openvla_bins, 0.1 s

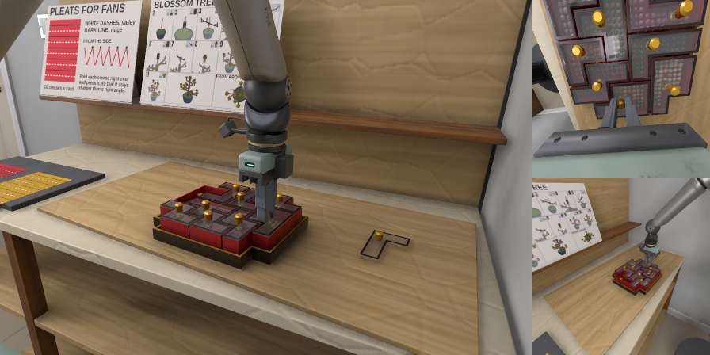R 0 64 639, -1 94 33, 49 -28 83, 13. Base. Camera 346, 1 -94 -33

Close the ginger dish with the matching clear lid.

128 128 128 128 128 128 57 128 128 128
